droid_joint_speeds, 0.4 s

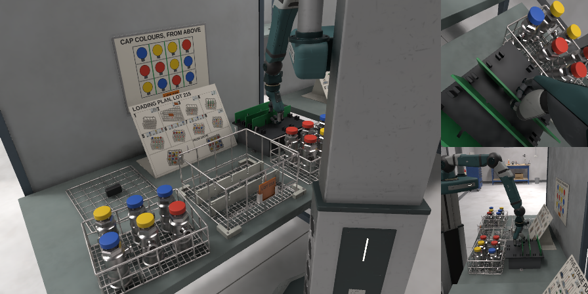R joints -29 81 79 20 162, 532 255 879, 41 44 -80, -55 -58 -60, 0, tips 20 60 115, 23 69 98, 5 72 103. Torso joints 930. Base. Camera -835 268 1443, 87 14 -46, 13 -99 -6

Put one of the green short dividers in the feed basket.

[0.00, -0.37, 0.32, 0.05, -0.01, 1.00, 0.000, 0.000, 0.000, 0.000, 0.000, 0.000, 0.000, 0.000, 0.000, 0.000, 0.000, 0.000, 0.000]
